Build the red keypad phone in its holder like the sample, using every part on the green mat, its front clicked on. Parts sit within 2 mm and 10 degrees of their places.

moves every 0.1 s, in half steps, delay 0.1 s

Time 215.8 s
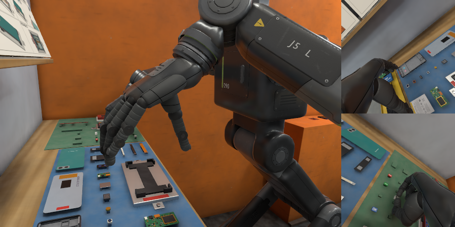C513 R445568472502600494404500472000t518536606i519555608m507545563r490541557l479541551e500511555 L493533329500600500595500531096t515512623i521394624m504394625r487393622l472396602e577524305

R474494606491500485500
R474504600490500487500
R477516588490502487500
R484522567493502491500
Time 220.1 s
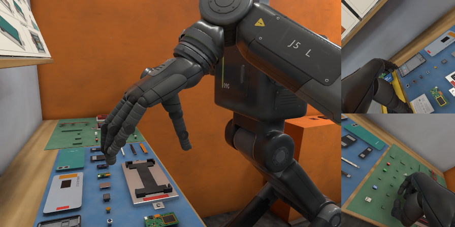C513 R458567478501600494404500472004t517533606i518561607m506543574r490540566l479539559e511505562 L493533329500600500595500531096t515512623i521394624m504394625r487393622l472396602e577524305

R542524448507500509500
R527528468504500506500
R513522484503500503500
hold
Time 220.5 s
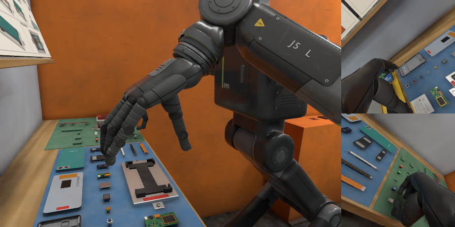C513 R465573469495600498404495472004t517533606i518561607m506543574r490540566l479539559e501514555 L493533329500600500595500531096t515512623i521394624m504394625r487393622l472396602e577524305

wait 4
R499500502
hold
R499500502
hold
hold
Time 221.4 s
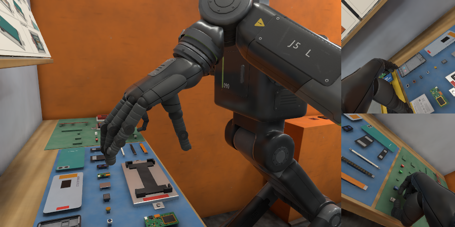C513 R465573469495600498404495472004t517533606i518561607m506543574r490540566l479539559e501514555 L493533329500600500595500531096t515512623i521394624m504394625r487393622l472396602e577524305

hold
R500510500
R500520500
R500524500
R500518500
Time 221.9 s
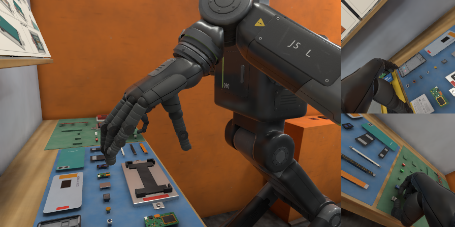C513 R465577469495600498404495472004t517533606i518561607m506543574r490540566l479539559e501515554 L493533329500600500595500531096t515512623i521394624m504394625r487393622l472396602e577524305

R500510500
hold
hold
Rt500502500i500498500
R500500500t500505500i500496500
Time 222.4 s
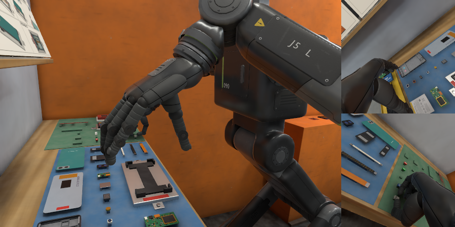C513 R465578469495600498404495472003t518533606i518561607m506543574r490540566l479539559e501516554 L493533329500600500595500531096t515512623i521394624m504394625r487393622l472396602e577524305

hold
Ri500496500
Ri500496500
Rt500497499i500499499
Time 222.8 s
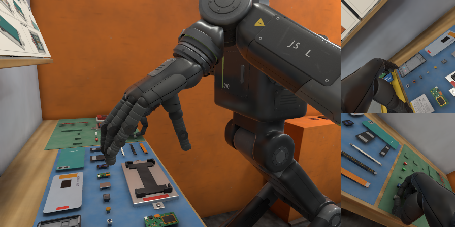C513 R465578469495600498404495472000t517537607i518557608m506543574r490540566l479539559e501516554 L493533329500600500595500531096t515512623i521394624m504394625r487393622l472396602e577524305

Rt501500498i501497498m500500498r500500498l500500499
Rt501502498i501497498m500500497r500500497l501500497
Rt501504499i501496499m500500497
Rt500504499m500500497r500500497l501501497
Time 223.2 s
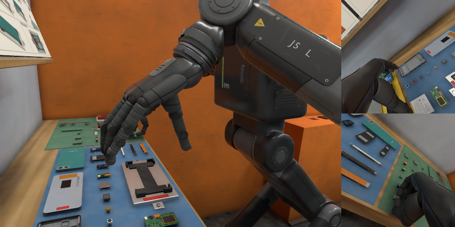C513 R465578469495600498404495472000t518536606i519556607m506543571r490540563l479539557e501516554 L493533329500600500595500531096t515512623i521394624m504394625r487393622l472396602e577524305

Ri500496498m500500497r500500497
Rt500505498m500500497r500500497l500500498
Rm500500497r500500497l500500498
Rm500500497l500500498
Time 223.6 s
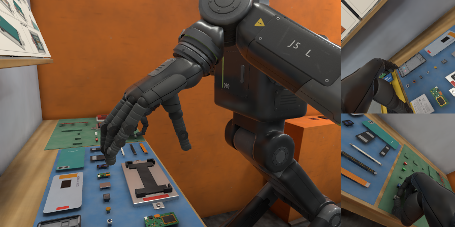C513 R465578469495600498404495472000t518536606i519556608m506544567r491540560l479540554e501516554 L493533329500600500595500531096t515512623i521394624m504394625r487393622l472396602e577524305

R500496500m500500497r500501497l500501498
R500488500
R498476504i501495498m500501498l500501498
R494468508503500499500r499501499
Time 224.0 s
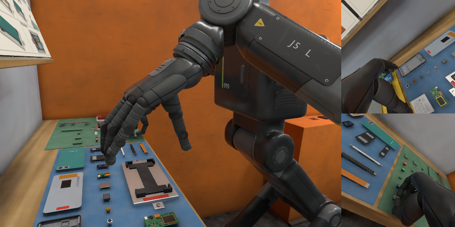C513 R465576469495600498404495472000t518536606i519556608m506544564r491541557l479541552e501515554 L493533329500600500595500531096t515512623i521394624m504394625r487393622l472396602e577524305

R484462522505500498500
R471458537506500496500
R457460555509500495500m500501499r500502499
R446468570509500493500
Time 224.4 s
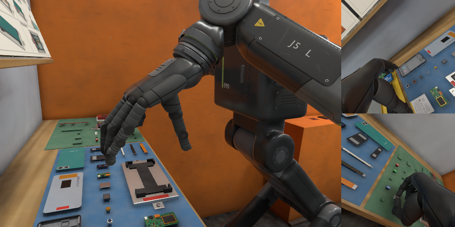C513 R461569474497600502404497472000t518536606i519556608m506545563r490542556l478541551e503511557 L493533329500600500595500531096t515512623i521394624m504394625r487393622l472396602e577524305

R441480577509502493500
R441488577509502495500
R441494577509502495500
R440502579511502496500
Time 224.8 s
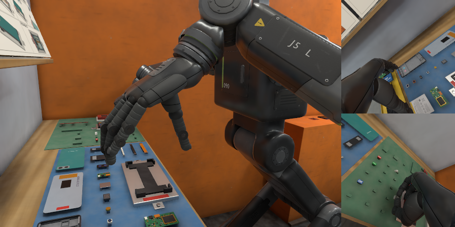C513 R447565492502600509404504473000t518536606i519556608m506545562r490543556l478541551e510504562 L493533329500600500595500531096t515512623i521394624m504394625r487393622l472396602e577524305

R444510574511500496500
R452518562508500497500
R465522546506502496500
R478524530505502498500
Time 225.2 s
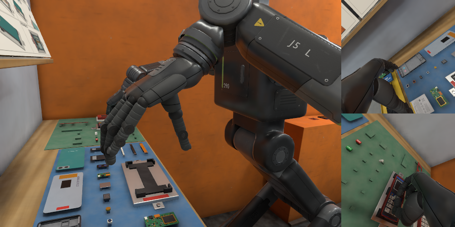C513 R437569506505599515404509474000t518536606i519556608m506545562r490543556l478541551e511504562 L493533329500600500595500531096t515512623i521394624m504394625r487393622l472396602e577524305

R489518515
hold
hold
hold
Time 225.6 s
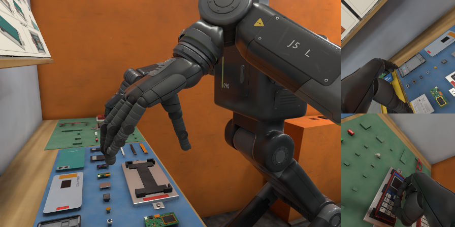C513 R436571508505598516404510474000t518536606i519556608m506545562r490543556l478541551e510505562 L493533329500600500595500531096t515512623i521394624m504394625r487393622l472396602e577524305

hold
hold
R501498498
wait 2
R502508501
R504516502501500503500
R504516502
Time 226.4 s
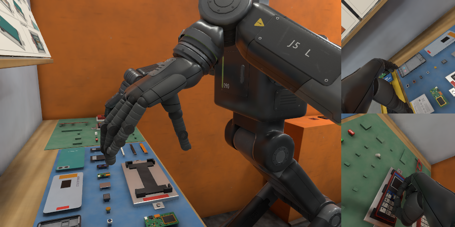C513 R436573508505598517404509474000t518536606i519556608m506545562r490543556l478541551e511505562 L493533329500600500595500531096t515512623i521394624m504394625r487393622l472396602e577524305

R502510501
hold
hold
R499498497
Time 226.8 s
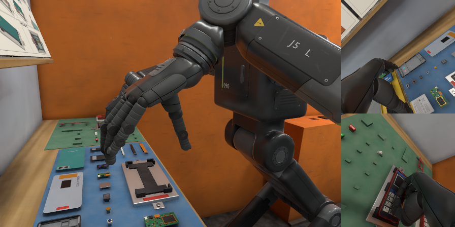C513 R436575508504598517404509474000t518536606i519556608m506545562r490543556l478541551e511505562 L493533329500600500595500531096t515512623i521394624m504394625r487393622l472396602e577524305

R498498495t501504498i501497498
Rt500501499i500499499
Rt500499500i500501500
Rt500498500
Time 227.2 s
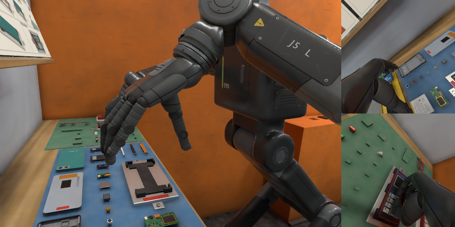C513 R436575507504598517404509474000t518536606i519556608m506545562r490543556l478541551e510506561 L493533329500600500595500531096t515512623i521394624m504394625r487393622l472396602e577524305

Ri500501500
Rt500501500i500502500m500499505r500499502l501498502
Rt500501500m500498507r500498506l500498505
Rm500498507r500499504l500499504
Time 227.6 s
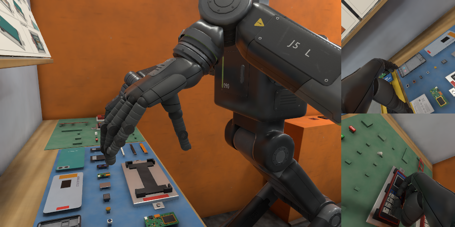C513 R436575507504598517404509474001t518535606i519557608m506545564r490543556l479541551e510506561 L493533329500600500595500531096t515512623i521394624m504394625r487393622l472396602e577524305

R500494500m500500506r500497504l500500503
R500488500m500500505r500498504
R498478495499500502500t500498500i499503500l500500502
R494472484
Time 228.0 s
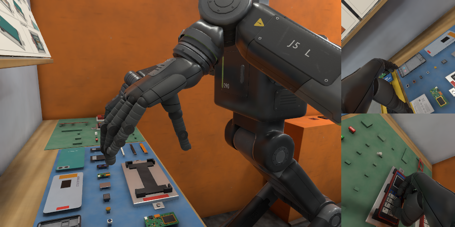C513 R436573507504598517404509474001t518535606i519558608m506543573r490539563l478540556e510505561 L493533329500600500595500531096t515512623i521394624m504394625r487393622l472396602e577524305

R484470467498498506500r500500502l500500502
R472474444497496507500r500501502e462510477
R464484428496496509500l501500502e449516467
R457492414495496511500e438522456
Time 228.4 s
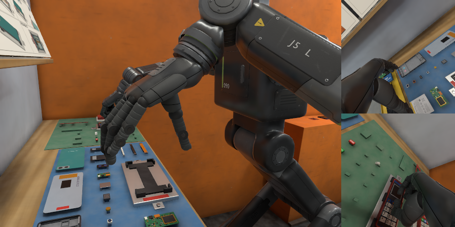C513 R432568499500599515404504473004t518534606i518561608m506543574r490540566l478540558e503507557 L493533329500600500595500531096t515512623i521394624m504394625r487393622l472396602e577524304

R458502416498496510500
R463510425498496510500
R471516442496498509500
R485520465
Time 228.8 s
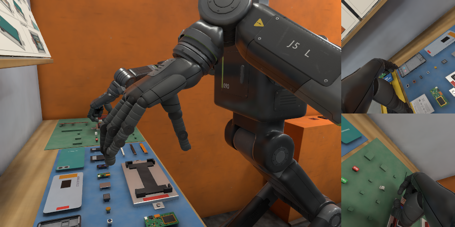C513 R423569482493599513405497470004t518533606i518561608m506543574r490540566l479540559e493513548 L493533329501600500595499531096t515512623i521394624m504394625r487393622l472396602e576524304

R494516484498498504500
R498508495
hold
hold
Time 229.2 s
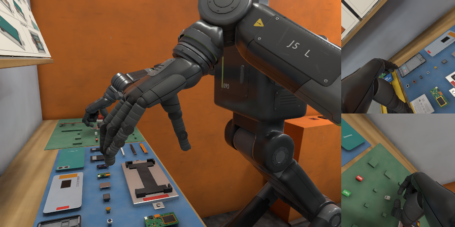C513 R421572479491599512405495469004t518533606i518561608m506543574r490540566l479540559e492514547 L493533329500600500595500531096t515512623i521394624m504394625r487393622l472396602e576524304

hold
R504514491500490500500
R505530483500480500500
R506534487500482500500
R502524494
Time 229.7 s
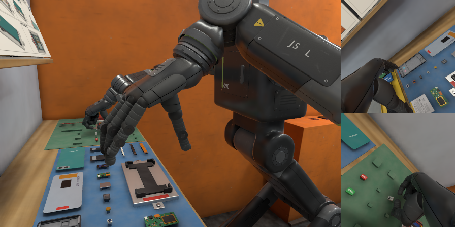C513 R422576477490599511408495461004t518533606i518561608m506543574r490540566l479540559e492516546 L493533329500600500595500531096t515512623i521394624m504394625r487393622l472396602e577524305

R502514501
R502506501
hold
R500498500
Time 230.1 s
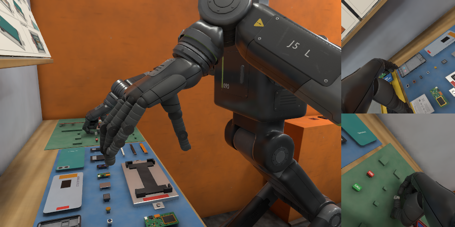C513 R422579476490599511409495459004t518533606i518561608m506543574r490540566l479540559e492516546 L493533329500600500595499531096t515512623i521394624m504394625r487393622l472396602e576524304

Rt500505500i501495500
hold
Ri501495500
Rt500497500i500499499
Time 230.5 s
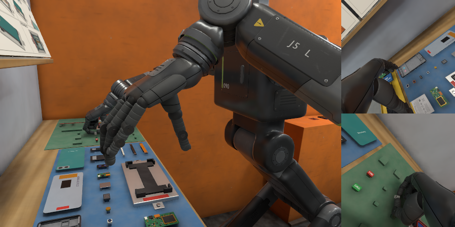C513 R422579476490599511409495460000t518537607i519557609m506543574r490540566l479540559e492516546 L493533329500600500595499531096t515512623i521394624m504394625r487393622l472396602e576524304

Rt500499499i500497498m500500499r500500499l500500499
Rt500501498m500500497r500500497l500500497
Ri500497499
Rm500500497r500500497l500500498
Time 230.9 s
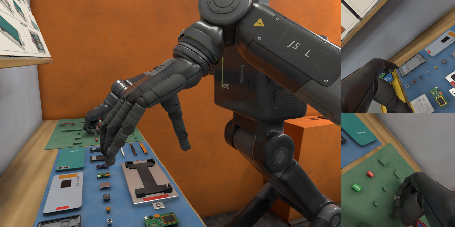C513 R422579476490599511409495460000t517535606i519556607m506543572r490540564l479540557e492516546 L493533329500600500595499531096t515512623i521394624m504394625r487393622l472396602e576524304

Rm500500497r500500497l500500498
Rt500503499m500500497r500500497l500501498
Rm500500497r500501498l500501498
Rr500501498
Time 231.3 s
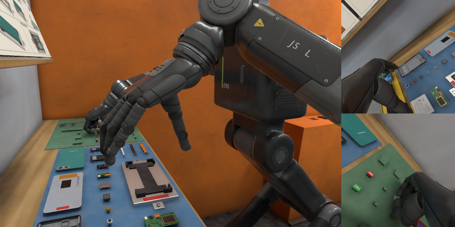C513 R422579476490599511409495460000t517535606i519556608m507544568r490540561l478540555e492516546 L493533329500600500595499531096t515512623i521394624m504394625r487393622l472396602e576524304

hold
hold
R501500503
hold
hold
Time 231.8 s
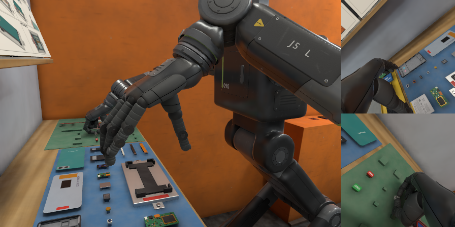C513 R422579476490599511409495460000t517535606i519556608m507543567r490541559l478541554e492516546 L493533329500600500595499531096t515512623i521394624m504394625r487393622l472396602e576524304

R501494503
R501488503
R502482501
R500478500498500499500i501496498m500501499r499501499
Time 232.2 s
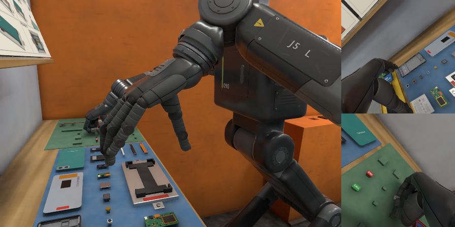C513 R422578477490599511409495460000t517536606i519556608m507543567r490541559l478541554e492516546 L493533329500600500595499531096t515512623i521394624m504394625r487393622l472396602e576524304

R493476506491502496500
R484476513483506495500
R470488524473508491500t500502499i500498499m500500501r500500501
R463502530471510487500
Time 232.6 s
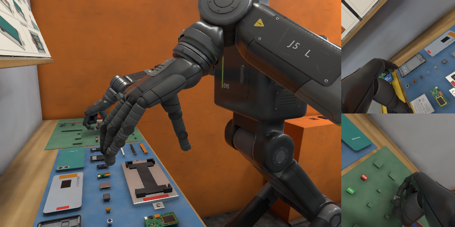C513 R419574478493600503408494462000t517536606i519555608m507544566r490542559l478541554e493514548 L493533329500600500595500531096t515512623i521394624m504394625r487393622l472396602e576524304

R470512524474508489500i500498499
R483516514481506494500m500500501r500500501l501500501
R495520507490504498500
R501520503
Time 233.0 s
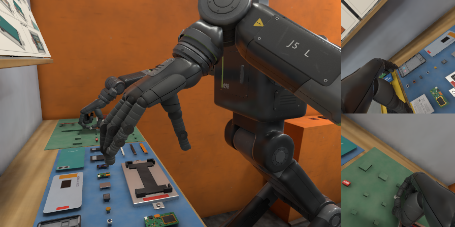C513 R414576481499599487405495468000t517536606i519555608m507544567r490542560l478541554e494515549 L493533329500600500595499531096t515512623i521394624m504394625r487393622l472396602e577524305

R503514499
R503508499
R500504500
Rt500501500
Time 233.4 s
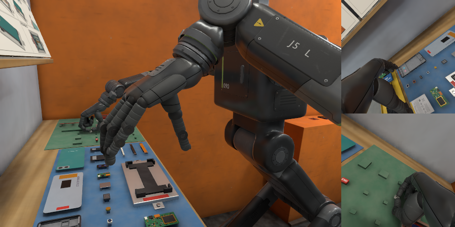C513 R414580482499599486405495469000t517536606i519555608m507544567r490542560l479541555e494516549 L493533329500600500595499531096t515512623i521394624m504394625r487393622l472396602e576524304

R502500501i500499500
Rt500499500i500501500
Rt500498500i500502500
Rt500497500
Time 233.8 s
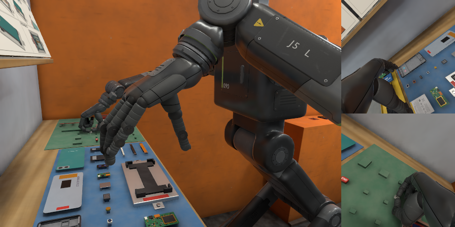C513 R414580482499599486405495469000t517535606i519556608m507544568r490542560l479541555e494516549 L493533329500600500595499531096t515512623i521394624m504394625r487393622l472396602e576524304

Rt500496500i499506500m500500502r500500501l500499501
Rt500498501r500499503l500500502
Rm500500502r500498503l500500502
Rm500500502r500499503l500500502
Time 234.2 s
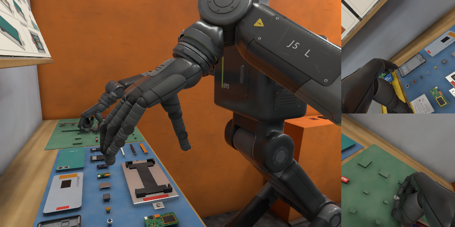C513 R414580482499599486405495469006t517532606i518561608m507544569r490541562l478540556e494516549 L493533329500600500595499531096t515512623i521394624m504394625r487393622l472396602e576524304

Rm500500502r500500502
Rm500500502r500500502l500500501
Rm500500502l500500501
Rm500500502r500500501
hold
R500494500m500500502l501499501
R500486500
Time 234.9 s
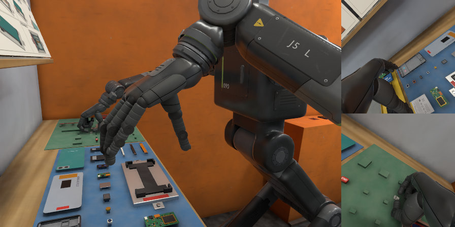C513 R414580482499599486405495469006t517532607i518562608m507544573r490540566l478540559e494516549 L493533329500600500595499531096t515512623i521394624m504394625r487393622l472396602e576524304

R503478499507502503500t500502499i500498499m499500500
R503474499521508507500t501503498i501497498m500500497r500500498l500500498
R503478499523512508500t500501499i500499499m500499500r500501500l500499500
R501486498t500502499i500498499m500500499r500501498l500500499
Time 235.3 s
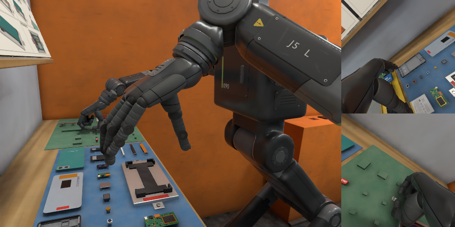C513 R414576482496600495404495472003t518534605i518560607m506544572r490540565l479539558e493515548 L493533329500600500595499531096t515512623i521394624m504394625r487393622l472396602e576524304

Rm500500497r500500497l501501498
Rt500499501i500501501m500500501r500500501l500500501
Rm500500502l500500502
R502500501r500500502e496494498
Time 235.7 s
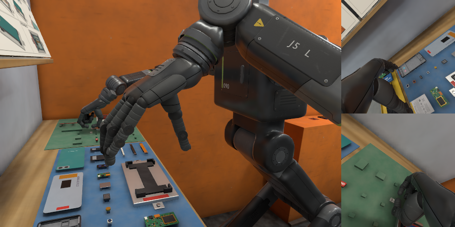C513 R414575482495600498404494473002t518534606i518560607m506543572r490540565l479539558e493515548 L493533329500600500595499531096t515512623i521394624m504394625r487393622l472396602e576524304

R503510499502506501500m500500501r500500501
R504520500502510501500
R504524500500508500500
R502518501
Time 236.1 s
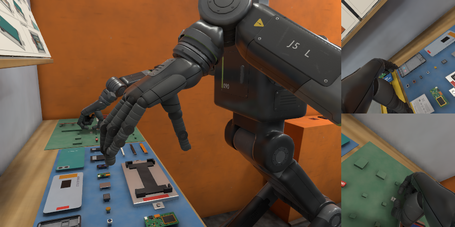C513 R415578482495600499403495478004t518533606i518561607m506543574r490540566l478539560e492516547 L493533329500600500595499531096t515512623i521394624m504394625r487393622l472396602e576524304

hold
hold
hold
Rt500505500i500496500
R500500500
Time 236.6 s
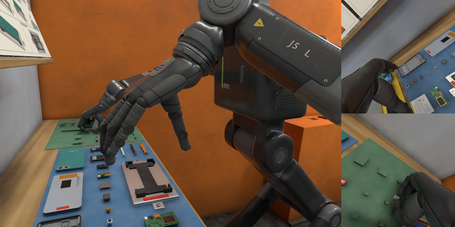C513 R415580482495600499403494478003t518533606i518561608m506543574r490540566l478539560e492516547 L493533329500600500595500531096t515512623i521394624m504394625r487393622l472396602e576524304

Ri500495500
Ri501495500
Rt500497499i500499499
Rt500500498i500497498m500500498r500500498l500500498
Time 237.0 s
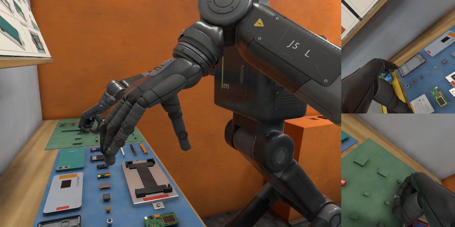C513 R414580482494600499403494478000t518537607i519557609m507543574r490540566l478539560e492517546 L493533329500600500595500531096t515512623i521394624m504394625r487393622l472396602e576524304

Rt500502497i500497497m500500497r500500497l501500497
Rt501504498i501496498m500500497r500500497
Rm500500497r500500497l501501497
Rm500500497r500500497
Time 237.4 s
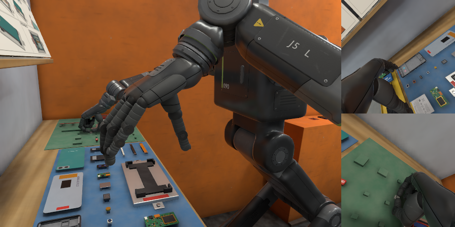C513 R415580482495600499403494478000t518536605i519556607m507543571r490540563l479539557e492517546 L493533329500600500595499531096t515512623i521394624m504394625r487393622l472396602e576524304

Rt500504499m500500497r500500497l500500498
Rm500500497r500500497l500500498
hold
R502498501m500500497r500501497l500501498
